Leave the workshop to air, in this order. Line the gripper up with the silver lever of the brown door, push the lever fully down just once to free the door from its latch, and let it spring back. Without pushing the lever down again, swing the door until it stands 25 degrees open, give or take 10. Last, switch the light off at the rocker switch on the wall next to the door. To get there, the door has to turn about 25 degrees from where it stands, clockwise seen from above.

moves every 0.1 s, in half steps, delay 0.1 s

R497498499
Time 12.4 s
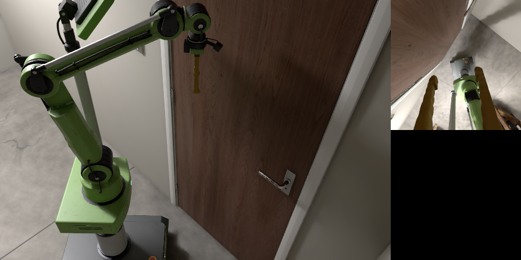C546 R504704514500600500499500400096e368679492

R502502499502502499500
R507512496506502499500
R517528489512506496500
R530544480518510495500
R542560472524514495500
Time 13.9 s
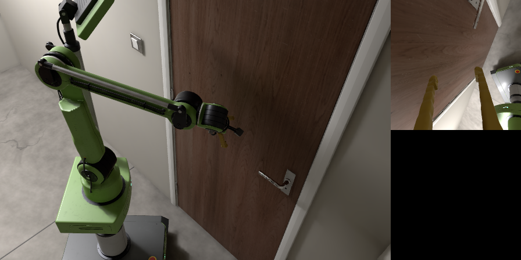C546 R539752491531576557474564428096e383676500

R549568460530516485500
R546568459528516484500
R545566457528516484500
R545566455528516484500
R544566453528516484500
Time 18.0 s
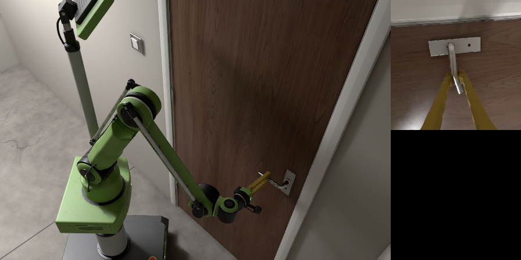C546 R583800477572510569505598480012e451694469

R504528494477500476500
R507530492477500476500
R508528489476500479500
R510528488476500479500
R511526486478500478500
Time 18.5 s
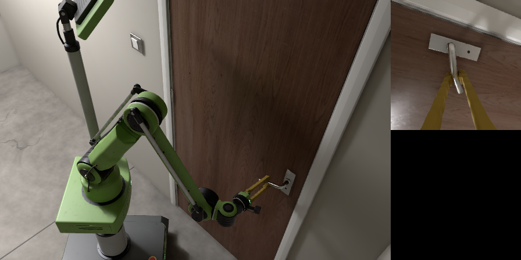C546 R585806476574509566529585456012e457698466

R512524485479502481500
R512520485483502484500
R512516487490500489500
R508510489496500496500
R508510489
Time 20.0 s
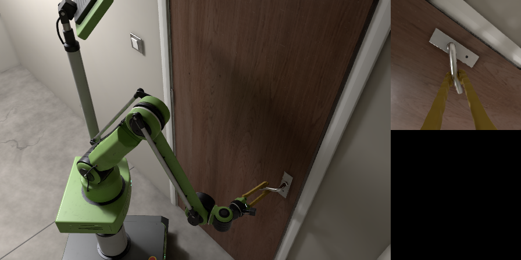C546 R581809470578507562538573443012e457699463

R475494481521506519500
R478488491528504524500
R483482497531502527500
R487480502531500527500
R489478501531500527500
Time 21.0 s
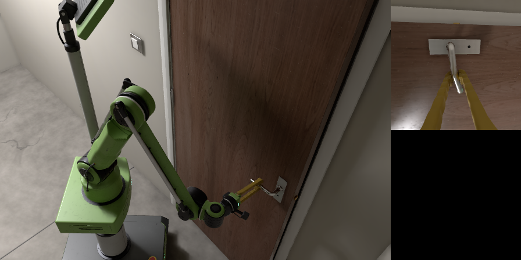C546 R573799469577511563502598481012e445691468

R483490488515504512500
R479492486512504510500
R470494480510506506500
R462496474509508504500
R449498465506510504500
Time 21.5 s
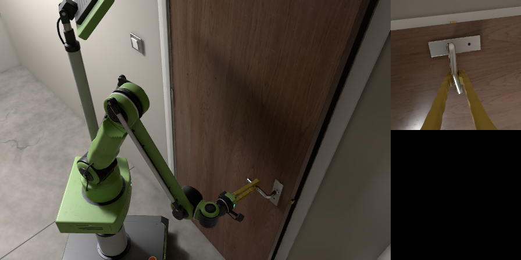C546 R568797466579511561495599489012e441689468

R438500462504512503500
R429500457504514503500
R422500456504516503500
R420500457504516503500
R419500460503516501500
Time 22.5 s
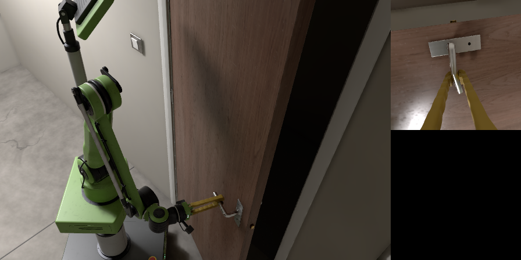C546 R528797446592510537493599491012e418682469

R464500487504508503500
R475500490
R485500492504504500500
R493500495
hold
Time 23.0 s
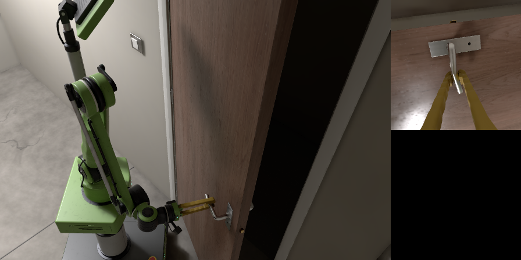C546 R522797444594511533492599491012e414681470

hold
R497498499500500500500
hold
hold
hold
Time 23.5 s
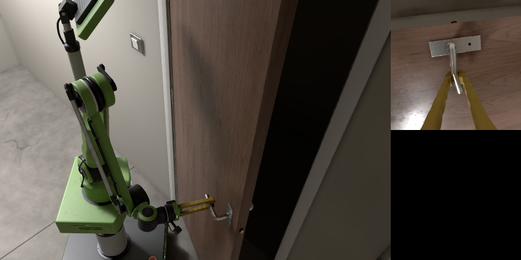C546 R522797444594511533492599490012e414681471

R497498499503500501526
hold
hold
hold
hold
hold
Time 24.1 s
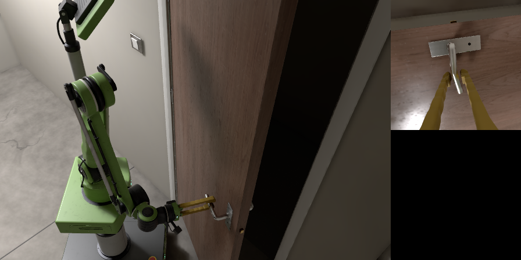C546 R522797444594511533492599491033e414681471

hold
hold
R495498498502500499500
R483498493504500500500
R470496490
R460496496499502503500
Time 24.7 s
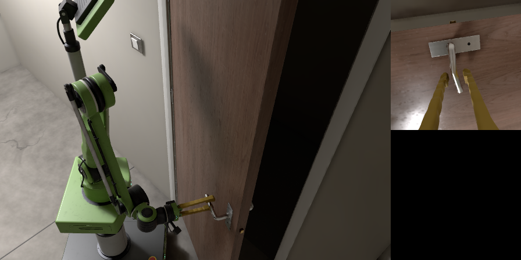C546 R520797443594510533491599493038e413680470

R460498518496500506500
R471502562496498509500
R479508596493494513500
R479510609493492513500
R476510608493490513500
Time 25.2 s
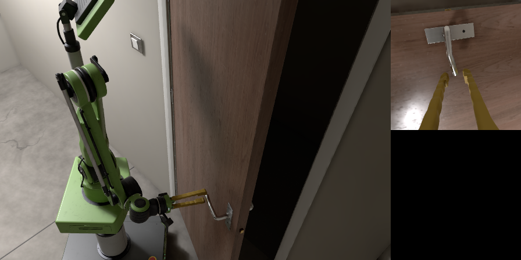C546 R513798455592518534485598489038e405677482

R474510609493486513500
R469508607493484513500
R466508605493484513500
R459506606494484514500
R454504604491482513500
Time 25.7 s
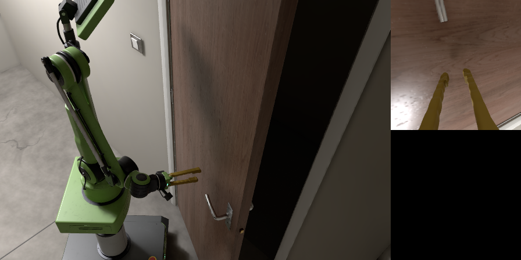C546 R505802487584533544474594479038e379677506

R452502600491480513500
R451498594493480513500
R449492591495480512500
R448486584496480511500
R451480576496480511500
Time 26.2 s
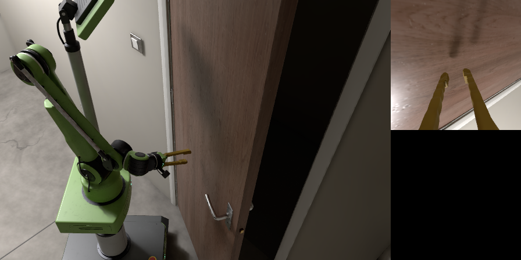C546 R493803513570546554467588467038e342689515

R453474575498480510500
R451466576500480509500
R452458578500480509500
R449454582500482509500
R449452582501482506500
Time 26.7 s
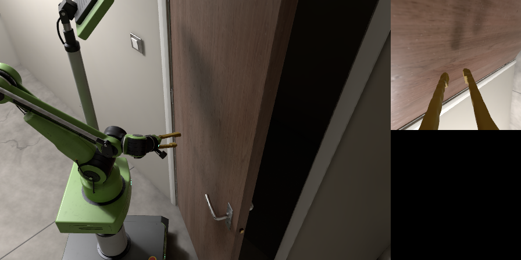C546 R481795534554555563464584458038e311707501

R453456580503482505500
R457460580504484504500
R465464576504484503500
R468468574503486501500
R470470573503486501500
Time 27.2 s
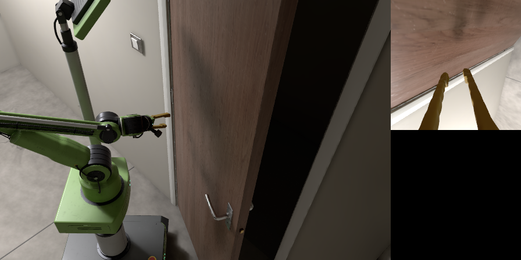C546 R468785555542557570467582454038e309712471

R472470573504486500500
R477468574504486500500
R480466575504486500500
R489464575505486502500
R482458576505486502500
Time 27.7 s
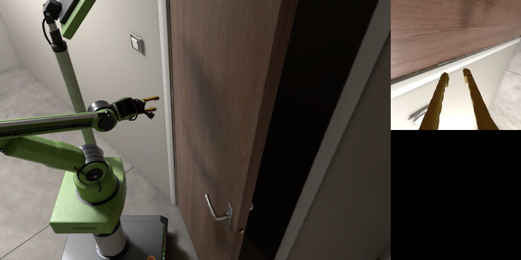C546 R457776575535555576474583452038e325706452

R463446577506486499500
R451440581508486498500
R446436583508488498500
R444436584507488496500
R441438583509486495500
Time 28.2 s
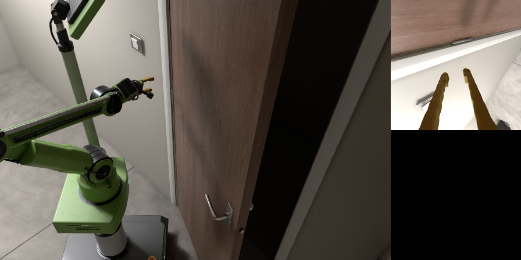C546 R448762596527551581479586453038e346704434

R438440585511486495500
R432442583512486494500
R423442583512486494500
R420444581512488494500
R418446577511488495500
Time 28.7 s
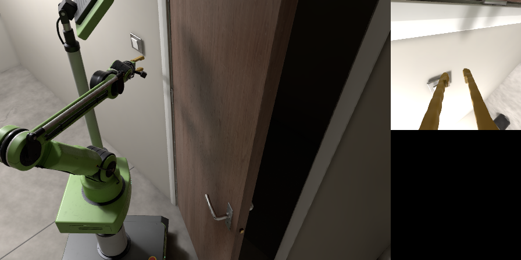C546 R435747618519543588488590459038e370698430

R439454565509490495500
R458464555507494496500
R465476538505496497500
R468484525504496498500
R477492512
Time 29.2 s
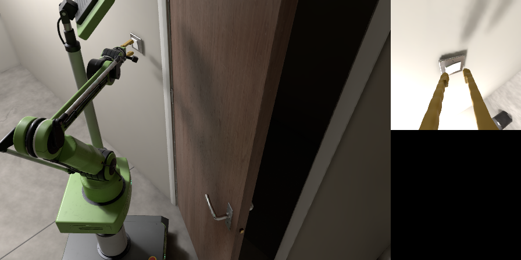C546 R424737632515536592494593464038e380693435

hold
hold
hold
R490502503500500500462
R489502505
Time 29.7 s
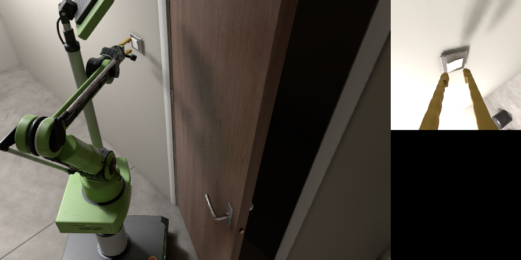C546 R423736633514536592494593465038e380693435

R489500510
R491500513
R491502513
R490504512
R490502512
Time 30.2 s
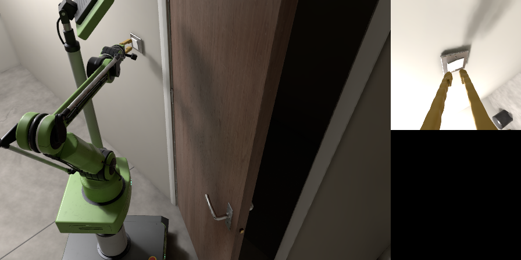C546 R423737635514535592494594465010e381691438

R490502512
R490504512
R490504512
R491502513
R491502513
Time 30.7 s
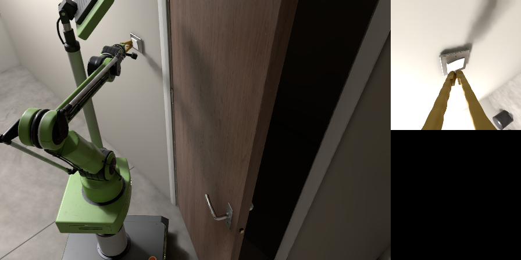C546 R423737638514535592495594465000e382689441

R492504511
R492504511
R494504510
R495504512
R495502512
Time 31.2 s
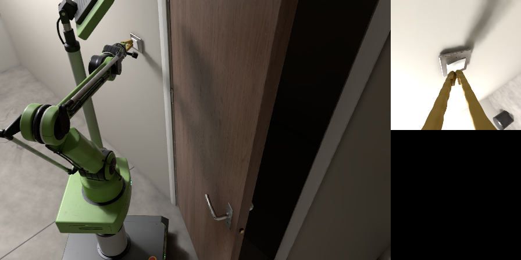C546 R424738640514535592494594465000e383688445

R496502511
R496502511
R496502511
R496502511
R495504512
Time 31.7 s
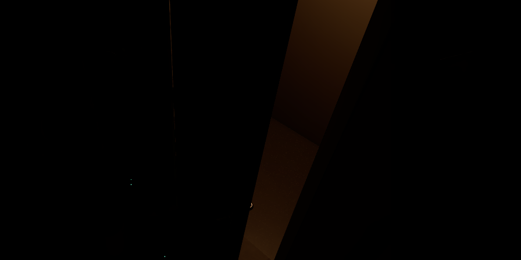C546 R425739643514535592495594465000e383686448

R487500500
hold
hold
hold
hold
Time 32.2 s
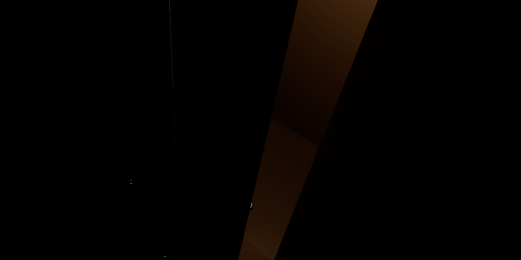C546 R425739643514535592494594465000e383687447

hold
R487500491
R480496479
R480490470
R484488472
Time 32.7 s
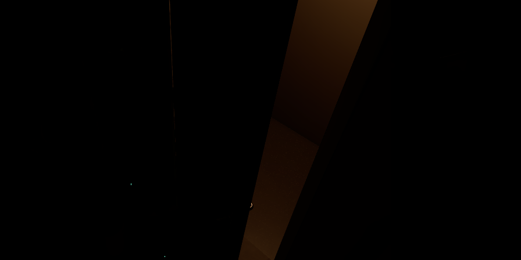C546 R423738639514535592495594465000e382689442

R487494482
R488498495
hold
hold
R487500496498500501540
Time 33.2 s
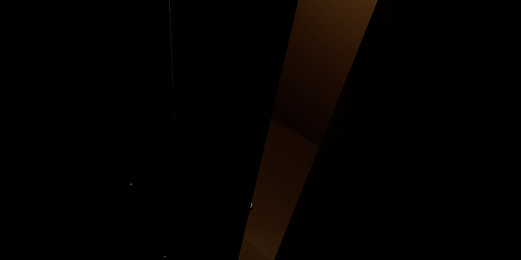C546 R423736636514535592495594465000e382691439

R482496487498500501540
R473492473500498500540
R469492464500498500540
R465490457499498503540
R465490457499496503540
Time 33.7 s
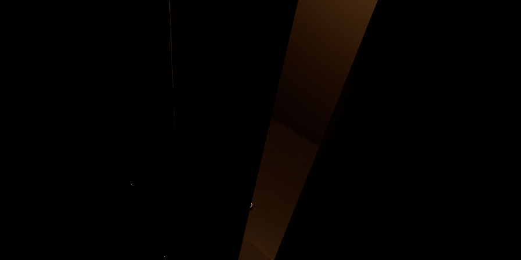C546 R419735629513536593494593465016e381697429

R466494459499496503540
R465496462500498500540
R468496467500498500540
R474498475498498501540
R479500486498498501539
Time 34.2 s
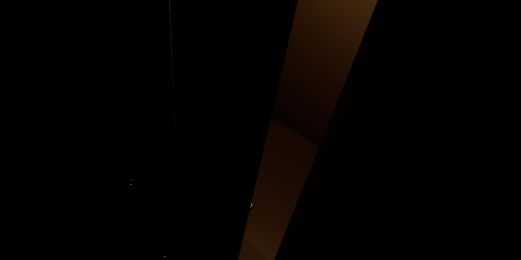C546 R414733618509536593494593465061e380705417

R482502491
R483500497
hold
hold
hold
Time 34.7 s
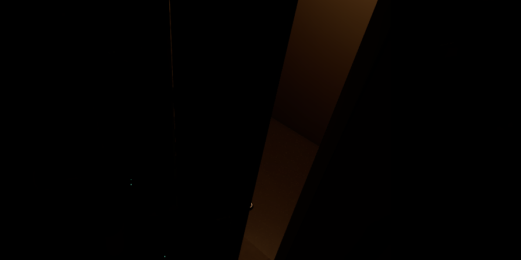C546 R413732616508536593494593464096e380706416

hold
hold
hold
hold
hold
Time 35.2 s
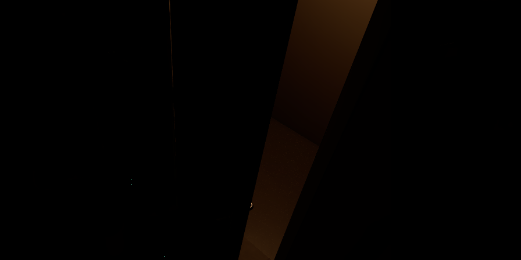C546 R413732616508536593494593464096e380706416

hold
hold
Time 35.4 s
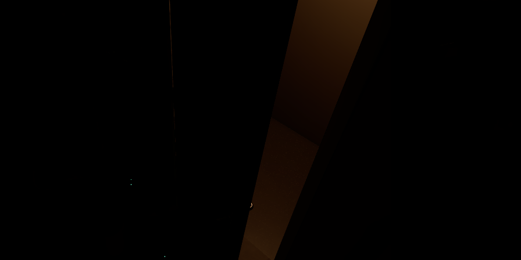C546 R413732616508536593494593464096e380706416

hold
hold
hold
hold
hold
hold
hold
hold
hold
hold
hold
hold
hold
hold
hold
hold
hold
hold
hold
hold
hold
hold
hold
hold
hold
hold
hold
hold
hold
hold
hold
hold
hold
hold
hold
hold
hold
hold
hold
hold
hold
hold
hold
hold
hold
hold
hold
hold
hold
hold
hold
hold
hold
hold
hold
hold
hold
hold
hold
hold
hold
R486502503
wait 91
done
